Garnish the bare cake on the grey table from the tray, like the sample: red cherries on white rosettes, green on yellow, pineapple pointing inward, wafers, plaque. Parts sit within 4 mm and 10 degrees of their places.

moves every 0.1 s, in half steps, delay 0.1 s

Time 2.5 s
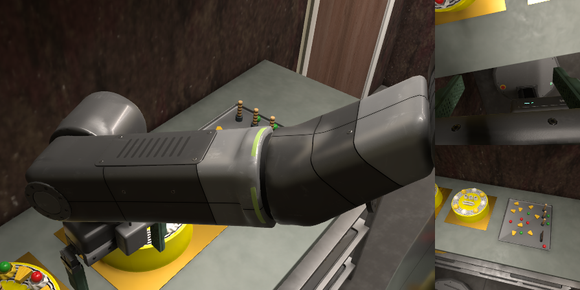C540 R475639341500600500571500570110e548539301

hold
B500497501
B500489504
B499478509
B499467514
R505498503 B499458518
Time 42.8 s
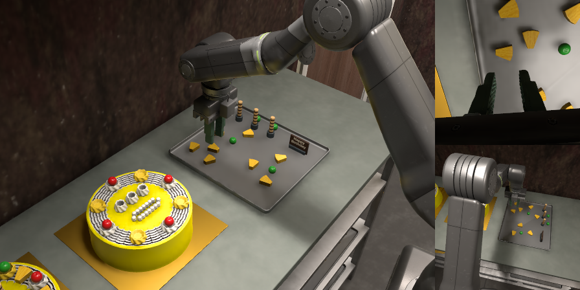C540 R508686473500600499561501579028e553574413

R544532569
R537530554
R525526535
R515520519
R506510508
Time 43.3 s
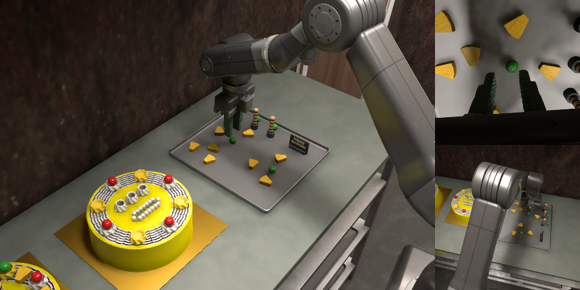C540 R519695490500600499561501579028e556583425

hold
hold
hold
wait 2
R498496496
hold
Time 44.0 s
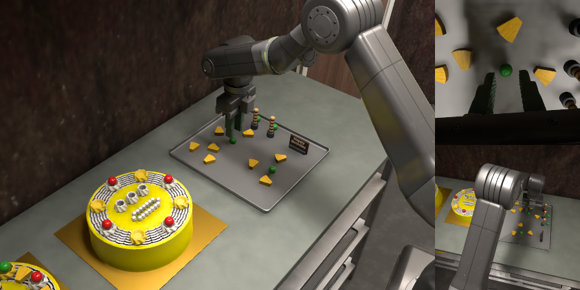C540 R519697492500600500561500579028e556584426

hold
hold
R501514496
R501530496
R501532496
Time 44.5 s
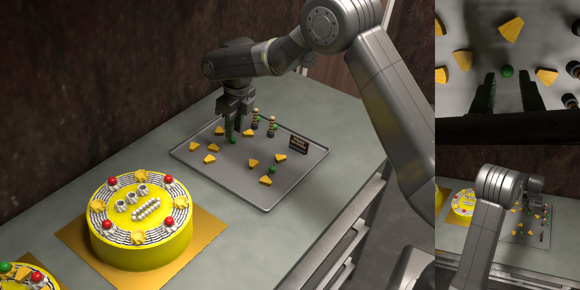C540 R519699491500600500561500579028e555584426

R500524497501500501490
R500514497
R501506499
hold
hold
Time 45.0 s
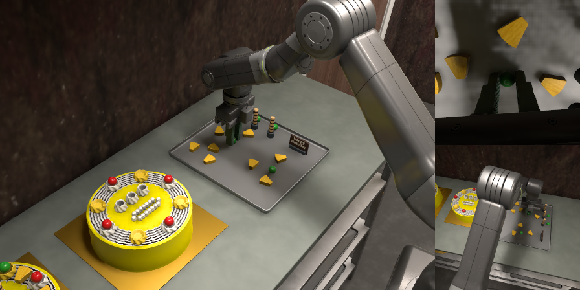C540 R519704491500600500561500579019e554587427

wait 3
R500484497
R498468496
R487452482
R471446464
R452446446
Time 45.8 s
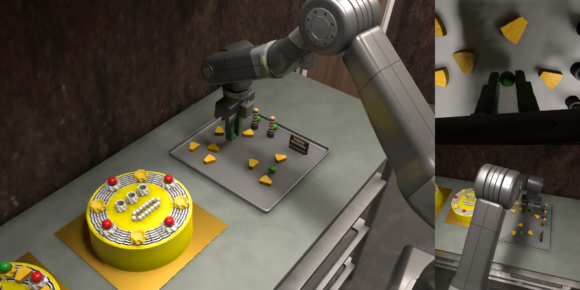C540 R517696489499600500561500579019e555582423

R440452432
R434458427
R431464424
R433470423
R431470421
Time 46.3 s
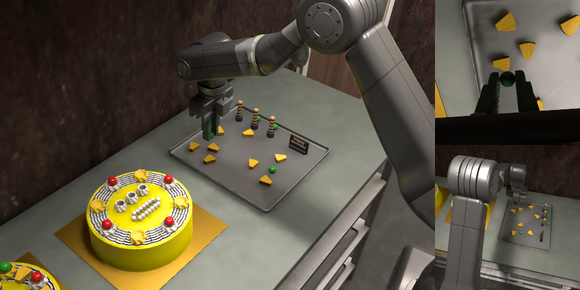C540 R502686472500600500561500579019e550576412

R430472423
R430476423
R430480423
R431480421
R431482421
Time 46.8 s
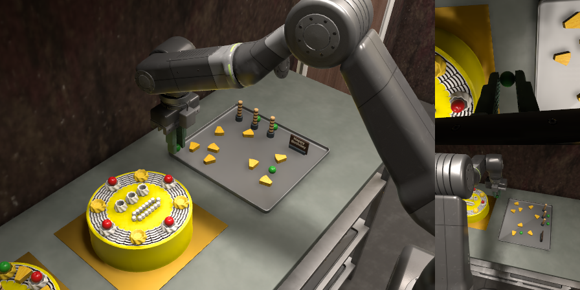C540 R480679449500600500561500579019e542574396

R430484423
R430486423
R430488423
R430490423500500500500
R433494423
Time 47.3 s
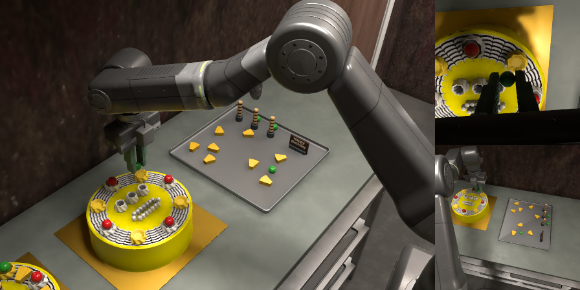C540 R461675428500600500561500579019e533579385

R440498432
R450504445
R466508463
R481512477
R493506490
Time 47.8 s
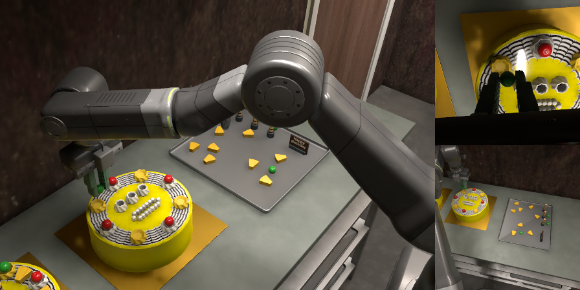C540 R447676414500600501561499579019e527585379

hold
hold
hold
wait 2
R504500504
hold
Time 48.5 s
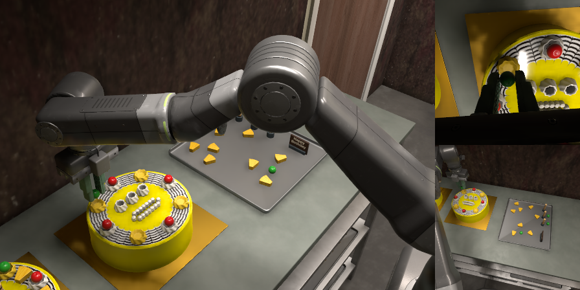C540 R446677413500600500561500579019e526586379

R504498501
hold
hold
R503512500
R503524500
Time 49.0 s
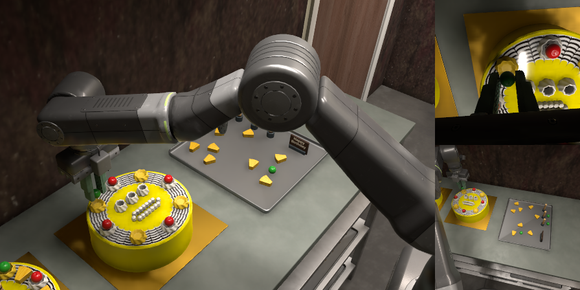C540 R446677413500600500561500579019e526586379

R501526499
R501520499
R503512500
R501504501500500500506
R501500501
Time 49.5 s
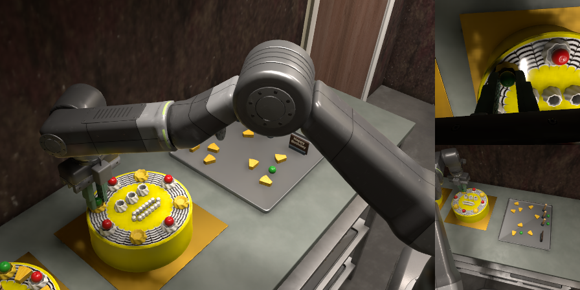C540 R446683413500600500561500579019e525588379

hold
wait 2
R503498500
hold
hold
R503484500
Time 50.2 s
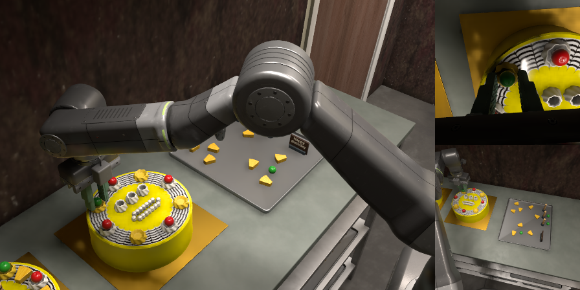C540 R446683413500600500561500579025e525588379

R507466501
R524454512
R549454524500500500503
R573464539
R592478548
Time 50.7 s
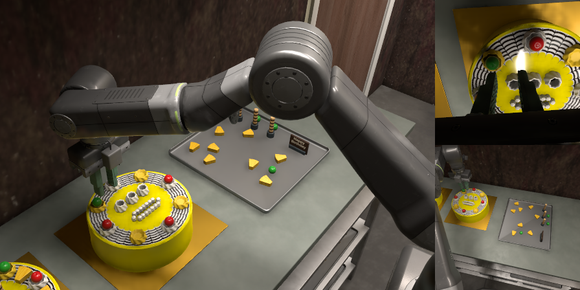C540 R453674416500600500561500579025e530581380

R599490552
R601496551
R601502551
R601506551
R599510552
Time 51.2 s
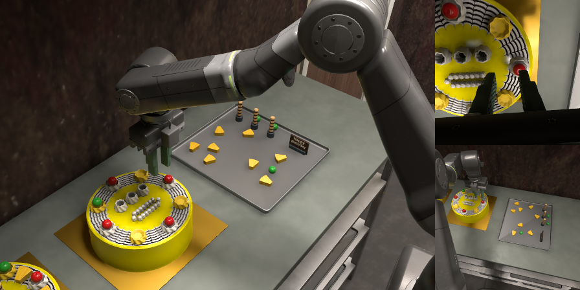C540 R483673432500600500561500579028e548565387

R599512552
R599514549
R599518549
R598520551500500500500
R596524550
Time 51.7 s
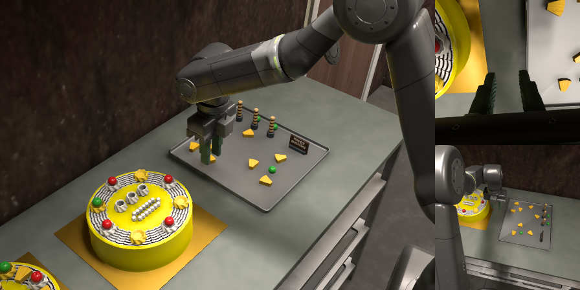C540 R509678446500600500561500579028e559560395

R595526548
R595530548
R595534548
R589540546
R575544537
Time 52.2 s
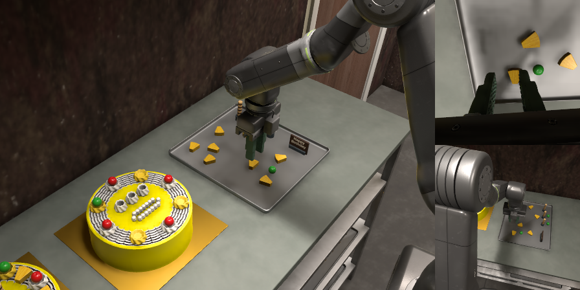C540 R532686458499600500561501579028e566560403

R559544528
R536538517
R519528507
R506514500
R501502499
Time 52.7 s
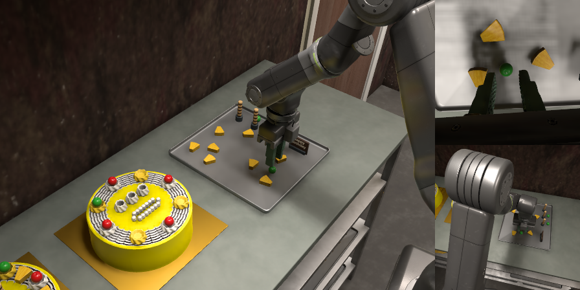C540 R544696464500600500561500579028e568564412

hold
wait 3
R498500496
hold
hold
hold
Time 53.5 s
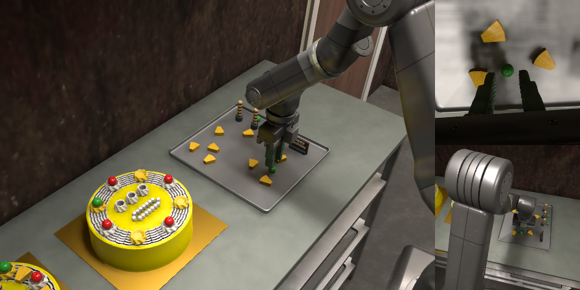C540 R543697464500600500561500579028e567564412

R501512496
R501528496
R501532499
R501524499500500500490
R501514499
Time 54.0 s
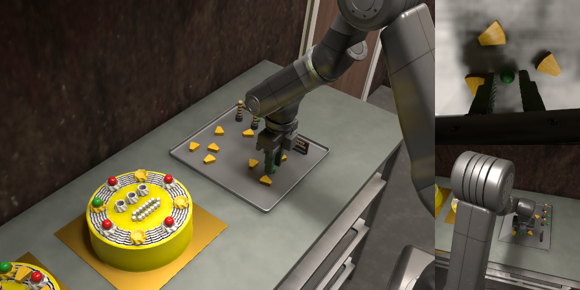C540 R543703463500600500561500579028e565568415

hold
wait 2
R500500497
hold
hold
R501484499
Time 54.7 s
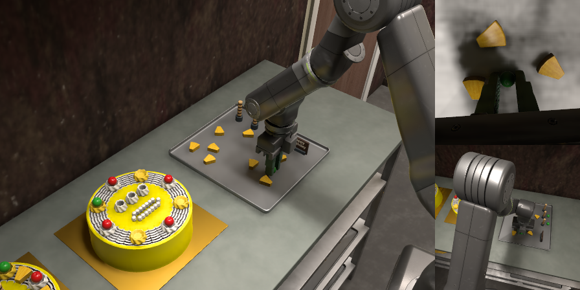C540 R543704463500600500561500579018e564568416

R497470494
R482460481
R464458463
R448456448
R437458438
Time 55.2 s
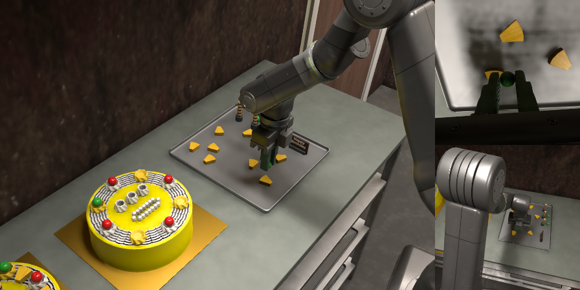C540 R538695458500600500561500579018e565564410

R433460434
R432462433
R432464433
R430466431
R430470431
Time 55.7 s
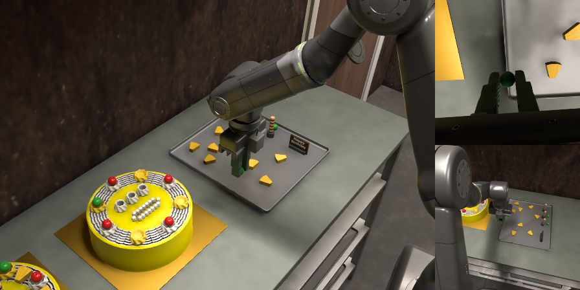C540 R517684438500600500561500579018e561558392

R430470431
R430470431
R430472431
R430476431
R430478431
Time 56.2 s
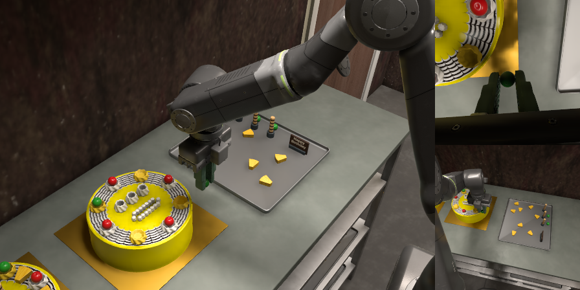C540 R499677421500600500561500579018e557557383

R430480431
R430482431
R429486430
R430492431
R439502440
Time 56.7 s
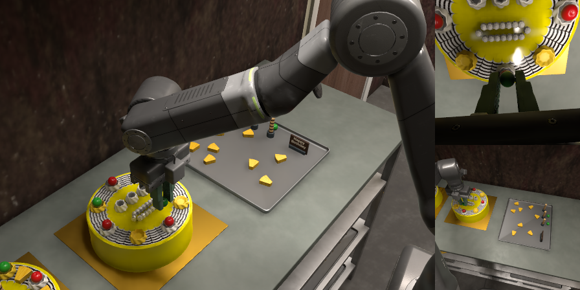C540 R477673401500600500561500579018e548562371

R452512452
R469518471
R485520486
R498512496
hold
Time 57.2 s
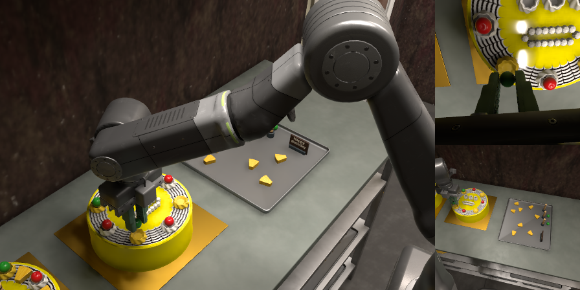C540 R469677393500600500561500579018e542566368

R503498500
hold
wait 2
R503498503
R504498504
hold
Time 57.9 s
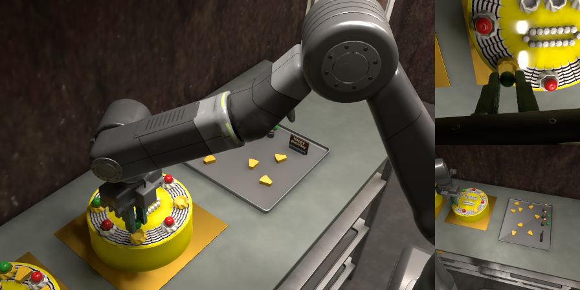C540 R470677393500600500561500579018e542566368

hold
hold
R501512499
R501524499
R501526499
R503520500
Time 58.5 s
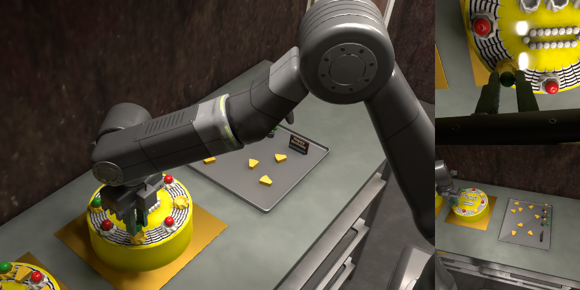C540 R470681393500600500561500579018e540568369

R503512500
R503504500500500500507
hold
hold
hold
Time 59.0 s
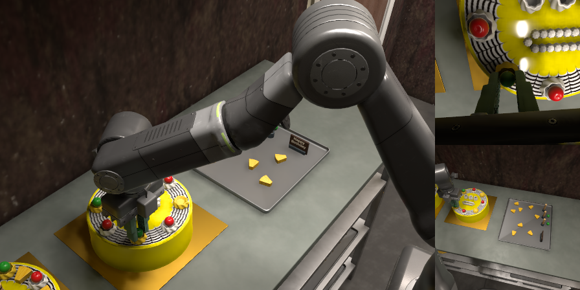C540 R470683393500600500561500579018e540569369

hold
hold
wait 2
R501484501
R503466503500498500500
R507446510500490500500
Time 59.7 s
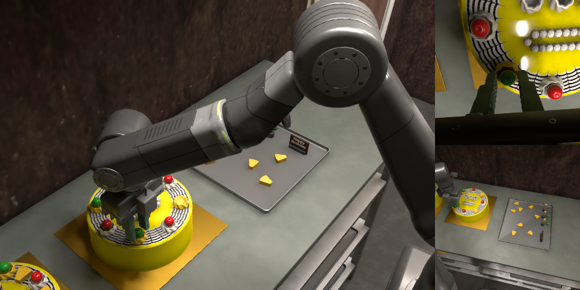C540 R470681393500600500561500579025e540568369

R513432518500484500500
R522422538500480500500
R533422556500478500500
R542428570500478500500
R545436578500480500500
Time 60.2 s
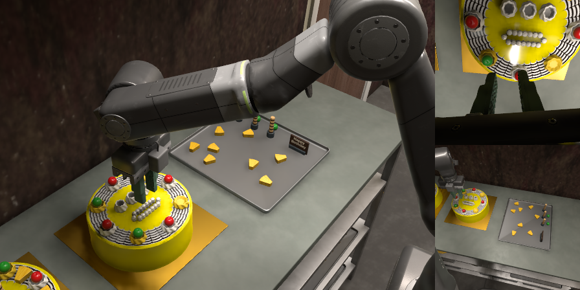C540 R475662403500600500547500588025e550560371

R546446582500480500500
R546452585500478500500
R549458588500478500500
R551464589501480499500
R552470590501480499500
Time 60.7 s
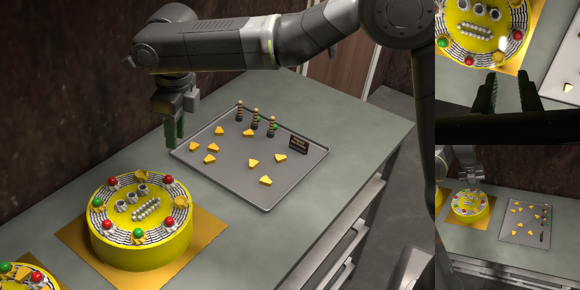C540 R488649426500600500528501596025e560555380

R552474590500478500500
R554478592500478500500
R554484592500480500500
R552490593501480499500
R552494593503478500500
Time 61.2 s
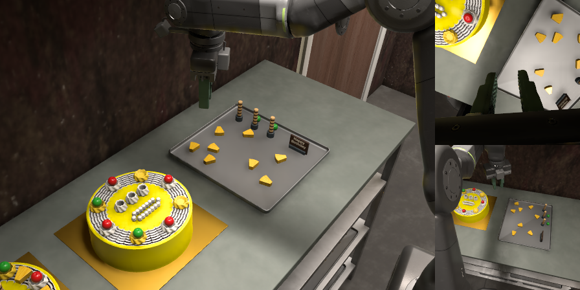C540 R503643454500600499507501600025e566556393

R552500593501478501500
R552502593500480500500
R552510593501480499500
R552518590501480499500
R552526588500478500500
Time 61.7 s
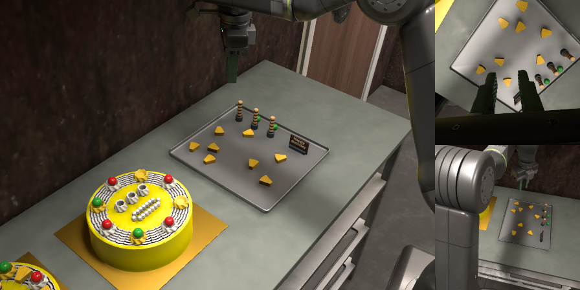C540 R517645480500600500487500599025e567561407

R549532588501478501500
R548542583501480501500
R546550579501480499500
R542562572501480499500
R537572565501478501500
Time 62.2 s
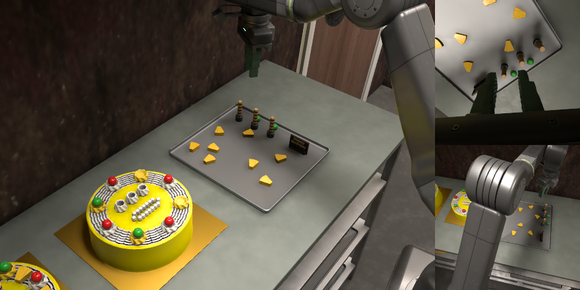C540 R530658503500600499467501594025e568572423

R533580556501478501500
R528586549503480500500
R521594536501480499500
R516596526500478500500
R510588515501478501500
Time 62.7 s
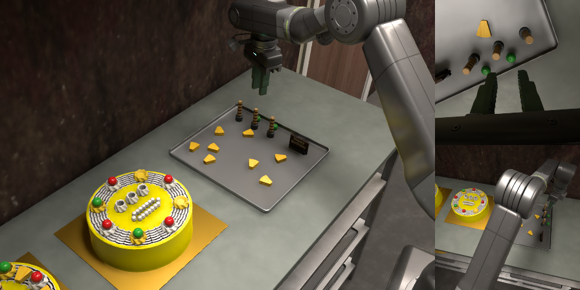C540 R536680515500600499450501587025e567584434

R506574508501482501500
R501552501500486500500
R501534499
R500516497503498500500
hold
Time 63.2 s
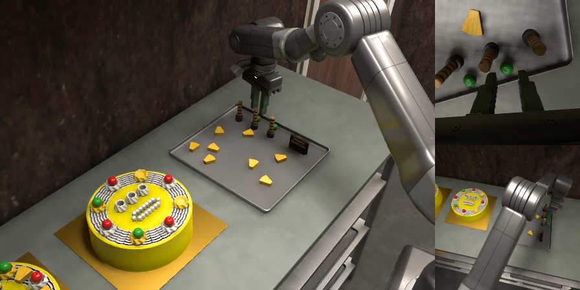C540 R537697517500600500440500580025e565593440

R500496497
hold
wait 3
R498496496
hold
hold
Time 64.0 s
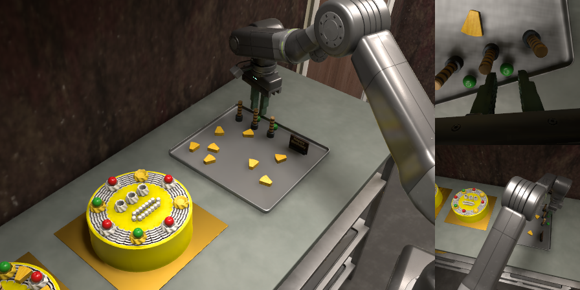C540 R537696517500600500440500580025e565593440

hold
R503514497
R503528497
R503532497
R501524499500500500493
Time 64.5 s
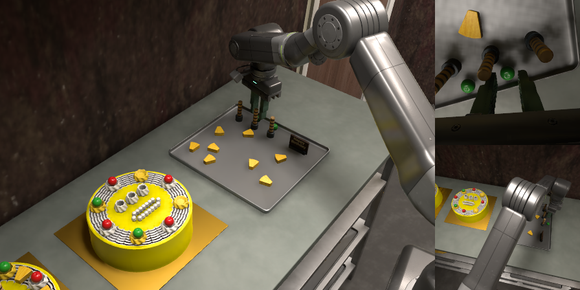C540 R537701517500600500440500580025e564594441

R500514497
R500506497
hold
hold
hold
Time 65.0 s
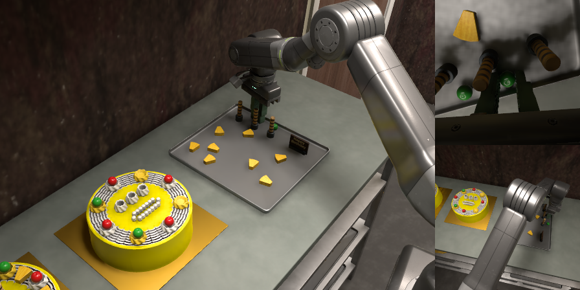C540 R537704517500600500440500580019e564597442

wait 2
R500484497
R500466497
R500442497
R498424496500502500500
R495408490
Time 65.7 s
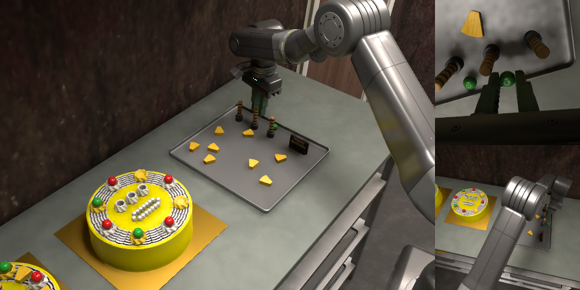C540 R537695517500600500440500580019e565593440

R491396486500502500500
R484392479500502500500
R478396474500502500500
R471402464500502500500
R463410454500504500500
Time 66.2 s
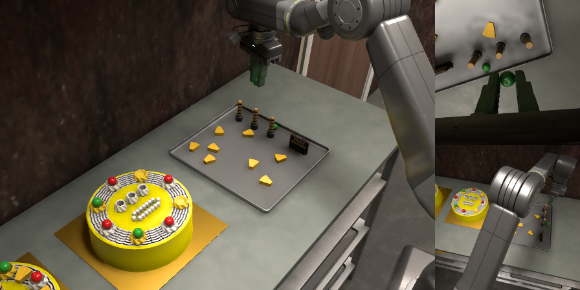C540 R532665511500600500442500581019e567578429

R453420445
R446432435
R438450428500502500500
R434464424500504500500
R433480420
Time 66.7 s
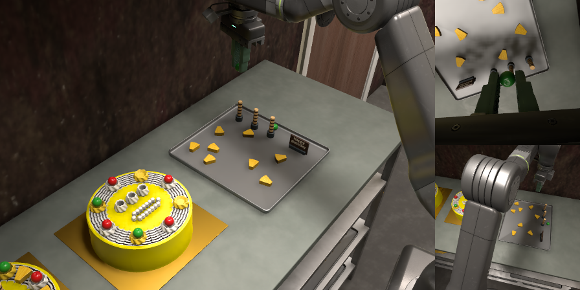C540 R518650495500600501444500583019e565570418

R430492417499502501500
R430502417499502501500
R431512419500502500500
R431522419500502500500
R431526421500502500500
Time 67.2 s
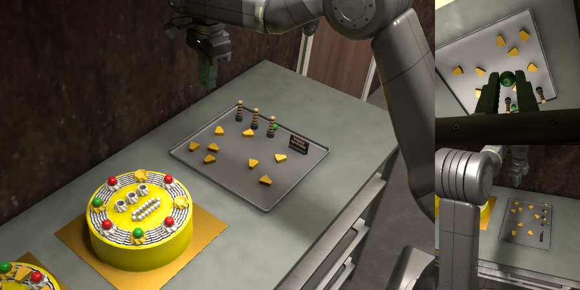C540 R497651471500600500446500584019e556567404

R433532423500504500500
R434536424
R437542424499502501500
R440546427499502501500
R440550430
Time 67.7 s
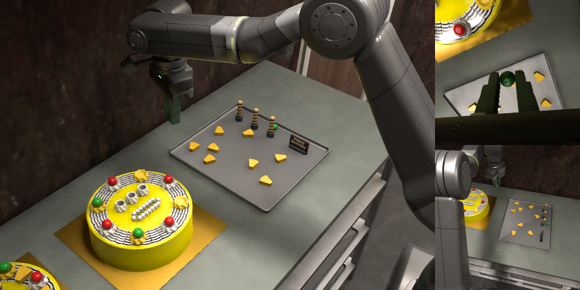C540 R479662451500600500448500585019e546570396

R441552434500502500500
R450550442500504500500
R462546453
R476536470
R488526483
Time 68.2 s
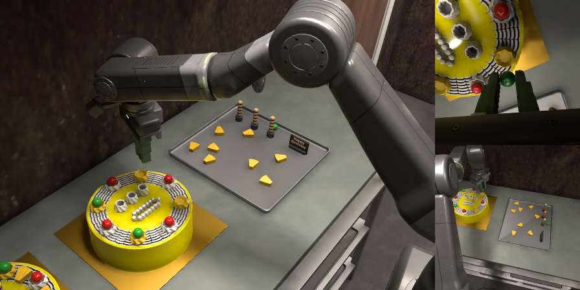C540 R467674437501600500449500586019e538577391

R496514493
hold
hold
hold
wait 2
R504498501
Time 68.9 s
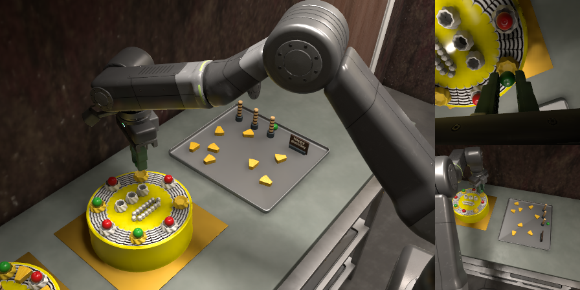C540 R465677436500600500449500586019e536578391

hold
hold
hold
R503512500
R504524498
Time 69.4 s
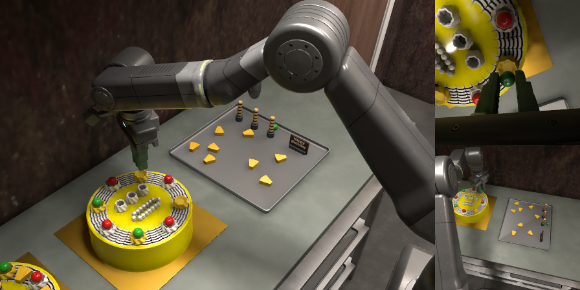C540 R466678436500600500449500586019e536579391

R504526498
R501520499
R501512499
R503506500500500500506
hold
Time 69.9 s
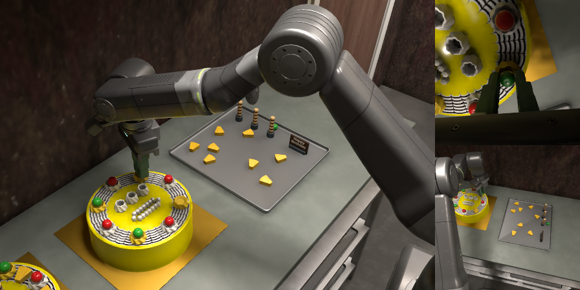C540 R466683436500600500449500586019e534580391

hold
hold
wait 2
R501484499
R504468501
R520458516
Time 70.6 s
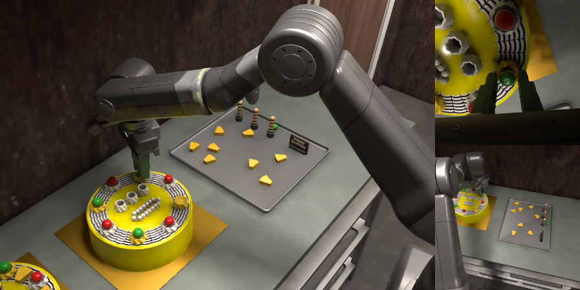C540 R466682436501600500449500586025e535580391

R539454534500498500503
R558452549
R570454557500498500500
R575458563500496500500
R577464564
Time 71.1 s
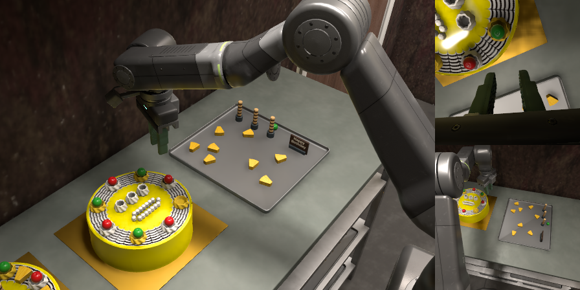C540 R479669448500600500448500585028e546570396

R578468566500498500500
R580472564500498500500
R578474566500496500500
R580478567
R580484567500498500500
